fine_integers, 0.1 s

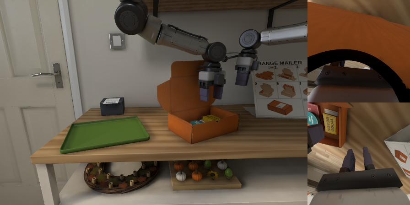R 345 -141 181, 0 12 -99, 75 -65 -8, 24. L 292 6 134, 0 -1 -100, 42 -91 1, 58. Base. Camera -381 241 288, 97 0 -25, -1 -100 -3
34523,-14089,18111,-27614,-12526,-717,2411,29168,619,13374,30596,6800,-8,5796,0,0,0

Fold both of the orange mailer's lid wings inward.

35234,-13077,19401,-26005,-14519,-1034,4411,27575,4642,15773,30711,5430,287,5496,4,-3,0
